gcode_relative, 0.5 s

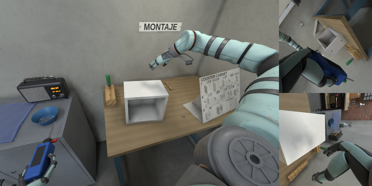R 480 -501 329, 56 -35 -75, 37 92 -15, 60, tips 13 4 104, 20 75 105, 6 79 105. L 397 96 177, 94 -35 0, 35 94 0, 36, tips 16 -12 104, 17 -61 106, 4 -61 105. Base. Head -38 35. Camera 91 -55 582, 62 -50 -61, -61 -79 3

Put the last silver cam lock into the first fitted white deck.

T1 G91 G1 X-28.8 Y-14.3 Z6.4 A1.4 B15.8 C15.4 S29.9
T1 M100 (thumb) 0.0 10.9 0.0
T1 M100 (index) 0.0 -11.3 0.0
T1 M100 (middle) 0.0 -14.6 0.0
T2 G91 G1 X0.3 Y0.1 Z-0.1 A0.0 B0.0 C0.0 S21.9
